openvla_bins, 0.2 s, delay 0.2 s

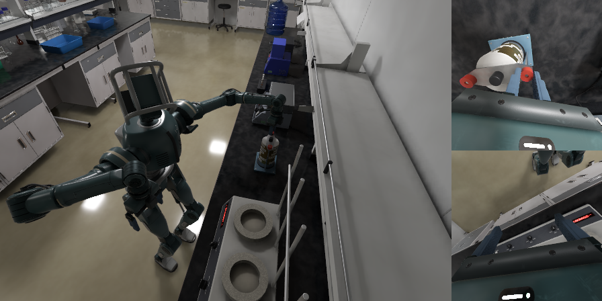R -268 219 812, -4 73 69, 46 -59 66, 110. L 274 -111 1383, -5 73 68, 56 -55 62, 24. Base. Camera 1070, 4 -73 -69

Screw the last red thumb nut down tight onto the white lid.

128 128 128 128 128 128 255 128 128 128 125 188 187 0 128 128 128
